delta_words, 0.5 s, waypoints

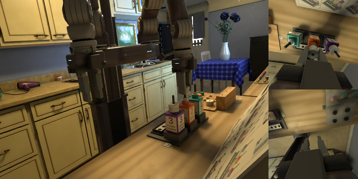R -134 118 485, 0 100 1, -68 1 -74, 30. L 179 177 662, 1 100 0, -67 0 -74, 36. Base. Camera 347, -3 23 97, 99 11 0

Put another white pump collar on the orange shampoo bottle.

R right 0 L down 13 tipaway 0 close 4 B500500500
